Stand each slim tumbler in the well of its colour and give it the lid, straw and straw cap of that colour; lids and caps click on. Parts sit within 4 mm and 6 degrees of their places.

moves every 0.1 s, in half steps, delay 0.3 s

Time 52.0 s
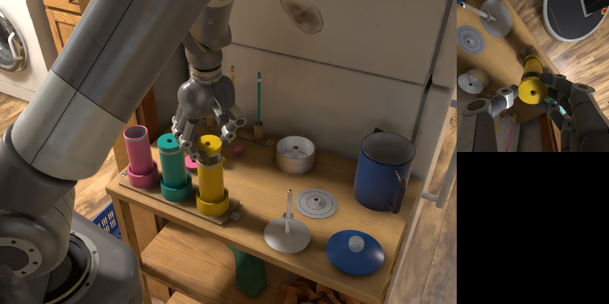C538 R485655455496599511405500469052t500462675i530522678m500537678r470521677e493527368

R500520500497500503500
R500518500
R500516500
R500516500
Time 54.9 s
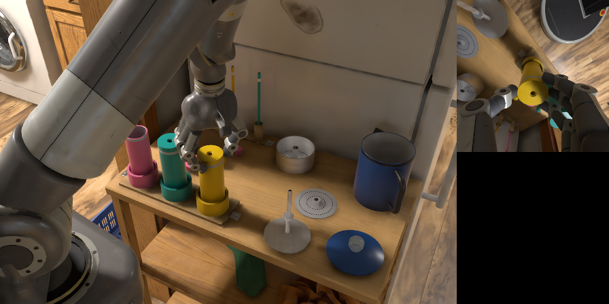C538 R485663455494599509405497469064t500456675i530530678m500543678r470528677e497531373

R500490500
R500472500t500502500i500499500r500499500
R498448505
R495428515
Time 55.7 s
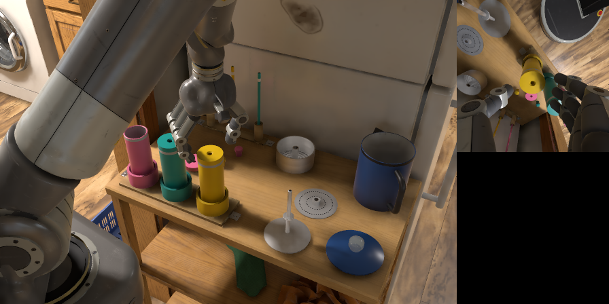C538 R484651457495599509405498469076t500449676i530549678m500549678r470549678e492526369

R495504515496538499500
R496504512496538501500
R497506514496536501500
R493508517496536499500
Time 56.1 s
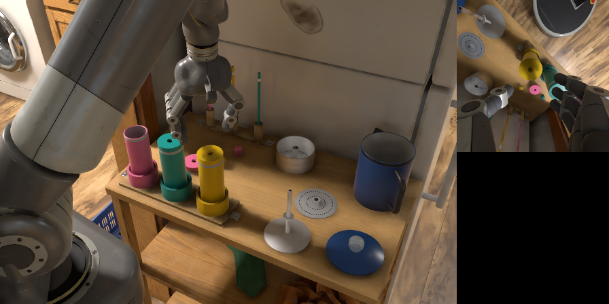C538 R483648462496600507400497491076t500449676i530549678m500549678r470549678e490526375

R490510520496536499500
R492510524496538501500
R492512526496538501500
R492512526496536499500
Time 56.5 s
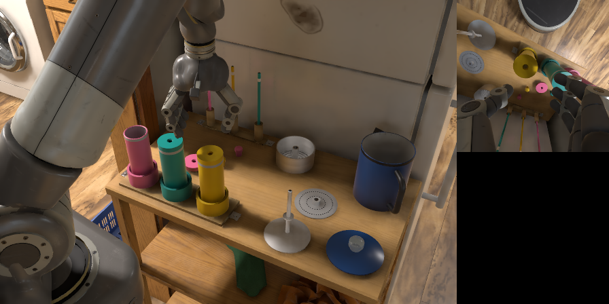C538 R481650465497600504402496520076t500449676i530549678m500549678r470549678e487526381

R490512527496536499500
R490512525496536501500
R490512525496536501500
R492512526497536499500
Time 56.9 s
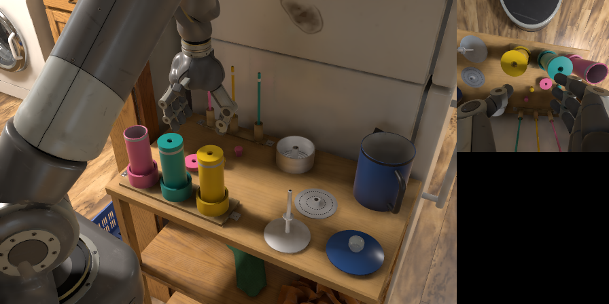C538 R479653472498600501414497550076t500449676i530549678m500549678r470549678e485529389

R490512527497536499500
R490512525496536501500
R492512526496536501500
R492512526496536501500
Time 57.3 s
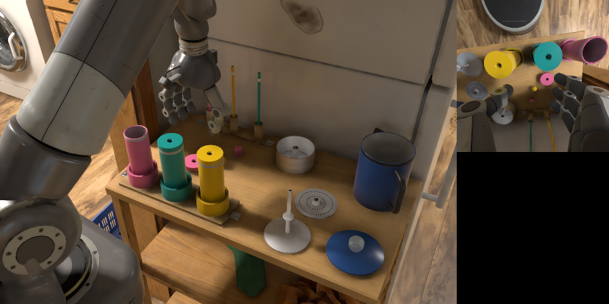C538 R477655478498600499431499573076t500449676i530549678m500549678r470549678e484532396

R490512525496536499500
R492510524496536499500e496518525
R491510522496536501500
R494512519496538501500
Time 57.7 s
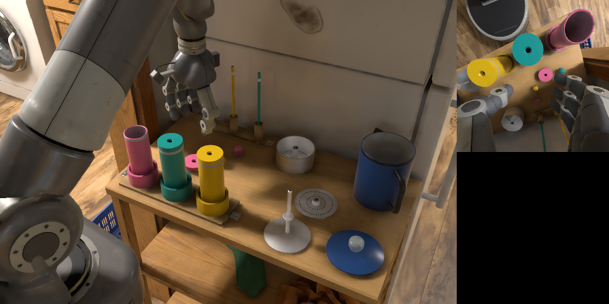C538 R476658483496600497451501587076t500449676i530549678m500549678r470549678e482535403

R495512517497538499500
R495512517497536499500
R495512517496534501500
R493518517496534501500
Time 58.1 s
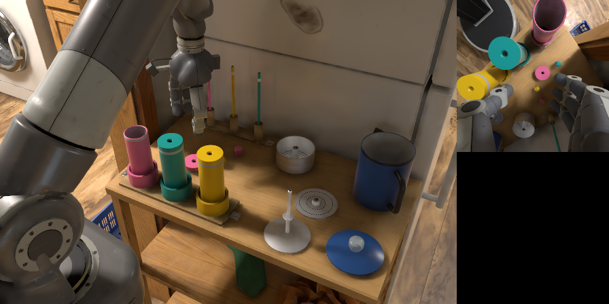C538 R474661488495600495482504598076t500449676i530549678m500549678r470549678e481539408

R494538519498526501500
R491572522500512500500
R493594522
R495598510
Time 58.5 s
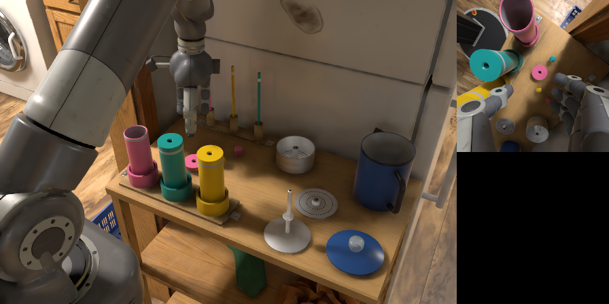C538 R472666492493599493506507600076t500449676i530549678m500549678r470549678e479544413

R501584502
R501562497
R502538499e510524509
R498516501
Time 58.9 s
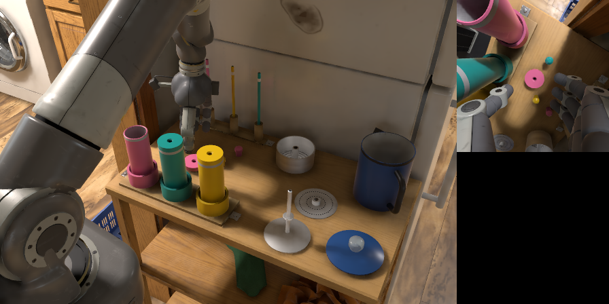C538 R471684494492599493507508599076t500449676i530549678m500549678r470549678e481556422

hold
hold
hold
R502520499t500505500i500495500m500495500r500495500
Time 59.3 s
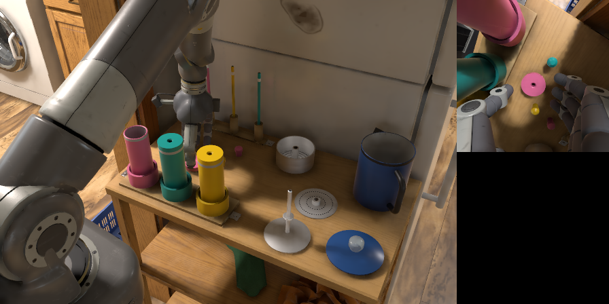C538 R471691494493600494507507600076t500449676i530549678m500549678r470549678e482559423

R503540497
R501546497t500505500i500495500m500495500r500495500
R500536500t500505500i500495500m500495500r500495500
R500520500t500505500i500495500m500495500r500495500
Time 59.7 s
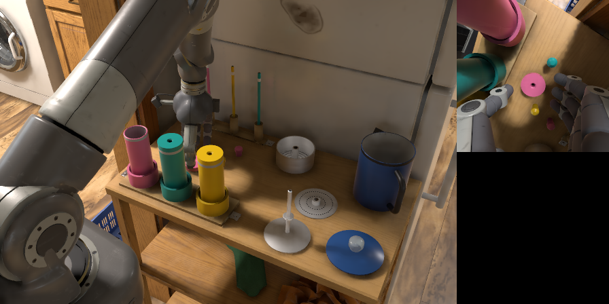C538 R472695494493600493507507600071t500451676i530546678m500546678r470546678e482561424

Rt500505500i500495500m500495499r500495500
Rt500505500i500495500m500495499
Rt500505500i500495500m500495500r500496500
Rt500505500i500495500m500496500
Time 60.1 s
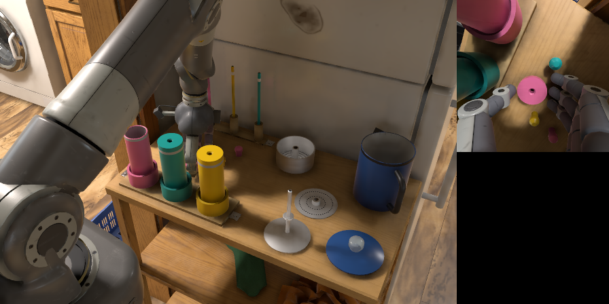C538 R472699495493600495507506600061t500456676i530541678m500540678r470542678e482564426

Rt500499500i500495500m500501500
Rt500499500i500495500r500496501
Ri500495500r500500501
Ri500495500
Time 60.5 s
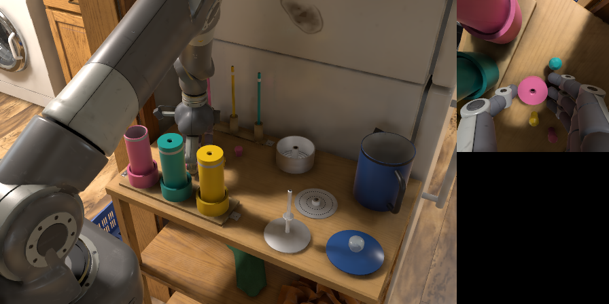C538 R472700495493600495507506600056t500459676i530535678m500539678r470541677e482564426

Ri500495500
Ri500495500
Ri500495500
Ri500495500
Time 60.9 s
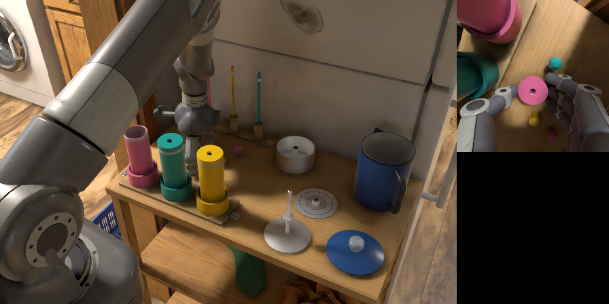C538 R472700495493600495507506600058t500458676i530530678m500540678r470541678e482564426

Ri500495500
Ri500495500
Rt500505499i500498499m500498500r500498500
Rt500517497i500494498m500492499r500492499
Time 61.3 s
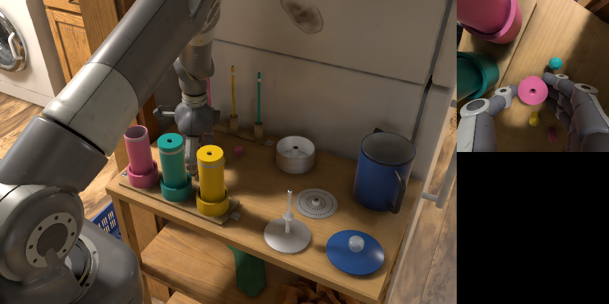C538 R472700495493600495507506600058t500458676i530525678m500540678r470541678e482564426

Rt500527493i500489496m500487498r500486498
Rt500528491i500486495m500485497r500484497
Rt500528491i500482494m500481496
Rm500479496r500492498
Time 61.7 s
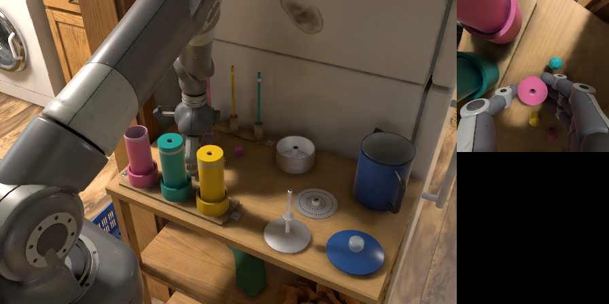C538 R472700494493600495507506600054t500461675i530524678m500539678r470538677e482564426

Ri500481494r500496500
hold
hold
R500486500
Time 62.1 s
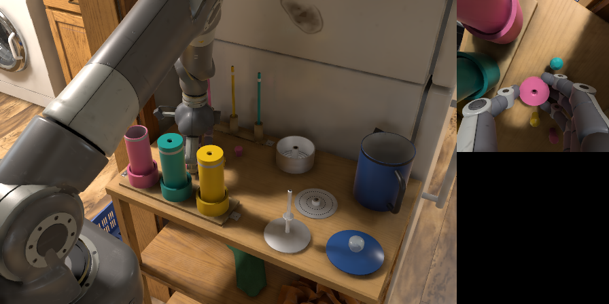C538 R472700494493600494507506600052t500464675i530523678m500540678r470525676e482564425

R500464500
R500436500
R499416498
R497404499
R495398498e492444467
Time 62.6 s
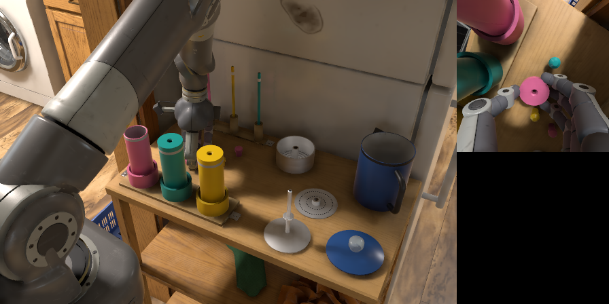C538 R472692494493600494507506600052t500464675i530524678m500540678r470525676e482559423

R490396495
R482398492498498501500
R473412489498492501500
R466430487498484501500
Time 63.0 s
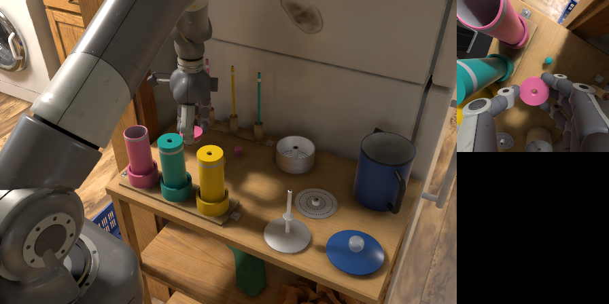C538 R471670494493600494507506600052t500464675i530524678m500540678r470525676e479546416

R466452487498474501500
R468468488498468501500
R469480490500466500500
R466486487500464500500
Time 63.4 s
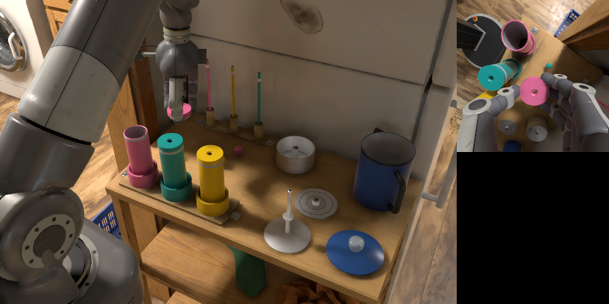C538 R463654491494600493492507599052t500464675i530524678m500540678r470525676e475537410

R465492485498464501500
R466496487498464501500
R468500488500464500500
R470500487500464500500e497498499
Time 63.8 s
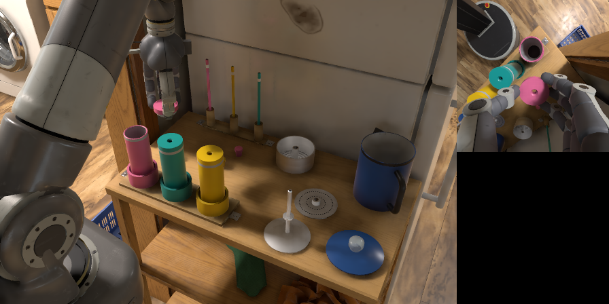C538 R456651488496600491465507593052t500464675i530524678m500540678r470525676e472534408

R471500489500466500500
R473502489500466500500
R466504487500472500500
R460508483498478501500
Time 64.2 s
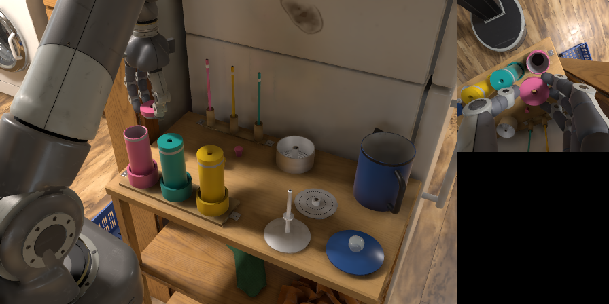C538 R449651485498600491441507581052t500464675i530524678m500540678r470525676e471533408

R460518484500488500500
R468524488
R482516492
hold
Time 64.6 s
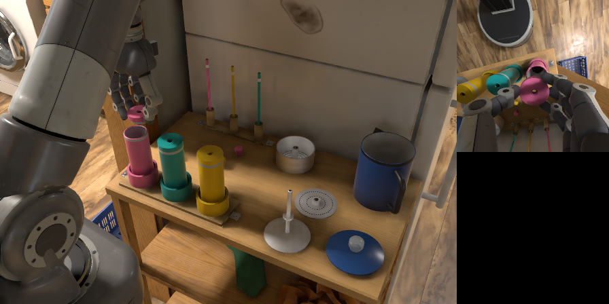C538 R441654482500600490431507572052t500464675i530524678m500540678r470525676e469533409

hold
hold
R500500500
hold
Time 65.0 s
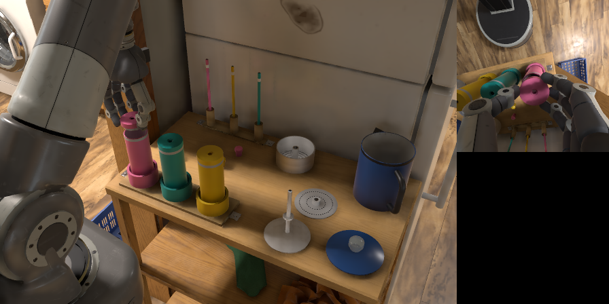C538 R439655481500600490431507572052t500464675i530524678m500540678r470525676e468533410

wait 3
R501508497501500502500
R502516495503500503500
R503518497504500505500
R503516497504500505500t500526493m500478495r500496498
R503518497
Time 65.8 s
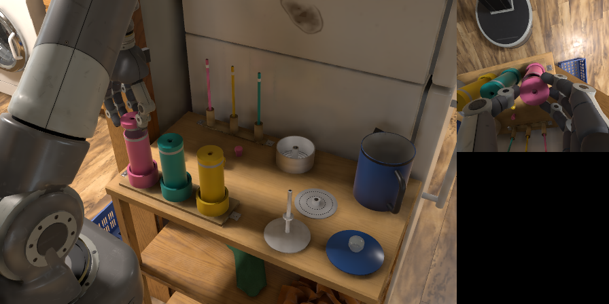C538 R440656481499600491431506572052t500464675i530524678m500540678r470525676e469533410

R502518499
R500516500
R500514500
R500516500
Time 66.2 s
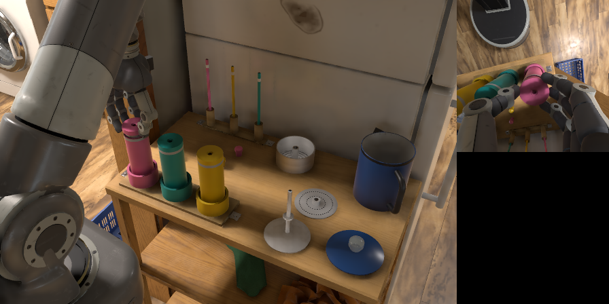C538 R440661480496600493431503572052t500464675i530524678m500540678r470525675e471535410

R499524498
R499528498
R501528497t500528491i500483495m500482497r500498501
R501528497
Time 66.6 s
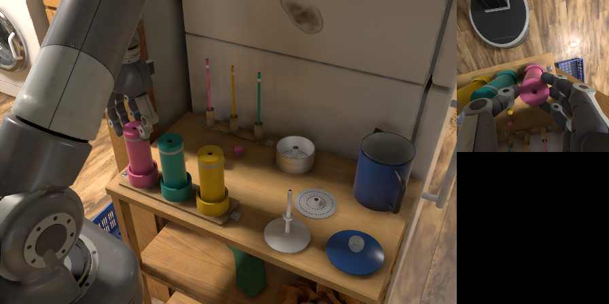C538 R440663481496600493431502572052t500464675i530523678m500539678r470524675e471536411

R501524497
R502512499
R502500499e506502498
R500494500
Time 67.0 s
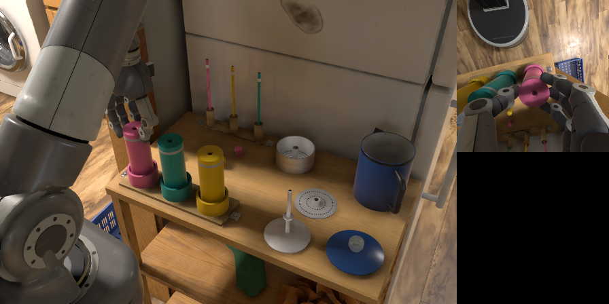C538 R440663480496600494431502572052t500464675i530522677m500539677r470525676e471536411

R500490500
R500490500
Rt500526491i500482494m500479496r500496498
R502496499
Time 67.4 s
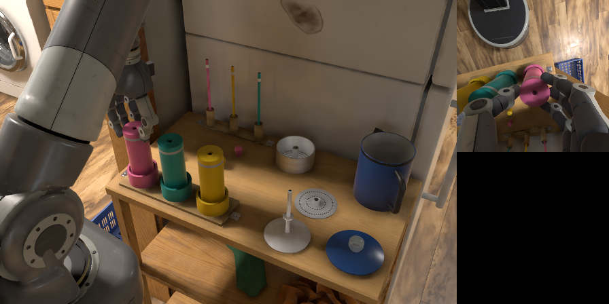C538 R440663481496600493431502572052t500465675i530524678m500540678r470526676e472536410

R502498499
hold
hold
R501504497t500517495i500488496m500486498r500497499
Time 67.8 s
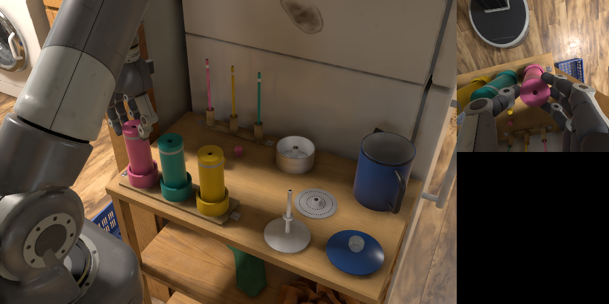C538 R440662481496600493431502572052t500465675i530524678m500540678r470526676e472535410

R501508496t500504499i500497499m500497500r500499500
R501506497t500499500i500501500m500501500r500501500
Rt500498500i500502500m500502500r500503500
Rt500497500i500503500m500503500r500504500
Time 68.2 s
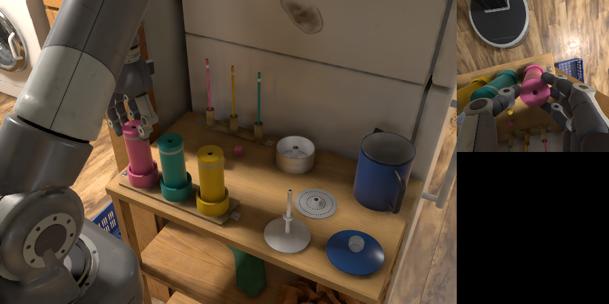C538 R440663480496600493431502572054t500464675i530524679m500541679r470526676e472536410

Rt500495500i500507500m500505500r500508501
Rt500485500i500523499m500513500r500520501
Rt500484500i500524499m500510499r500520501
Rt500491500i500517499m500505499r500514501
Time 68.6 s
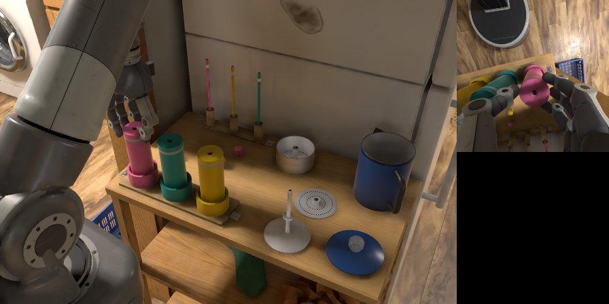C538 R440663480496600493431502572059t500461675i530528679m500544679r470530676e472536410

Rm500498499
R504490505t500510500i500488500m500492500r500490500
R512470517t500512500i500488500m500488500r500488500
R528452530t500512500i500488500m500488500r500488500
